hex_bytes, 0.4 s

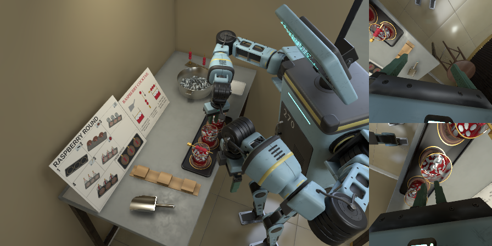R 149 976 916, -7 99 8, -93 -4 -37, 20. L 153 782 496, -1 100 0, 19 0 -98, 110. Base. Camera 1970, 1 74 68, 100 -1 0

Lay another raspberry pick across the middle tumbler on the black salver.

59D7417FF7E19FEB0DD2580080080080080080000D800800800
